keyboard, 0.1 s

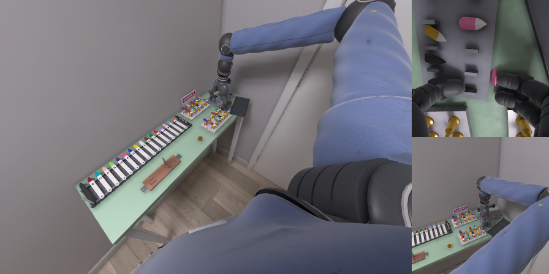R 78 565 757, -8 99 7, 66 10 -75, 46, tips 0 -35 159, 15 33 160, -15 34 160. Base. Camera 571, 0 77 64, 100 0 0

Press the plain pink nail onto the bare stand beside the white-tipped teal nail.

> r1 w1
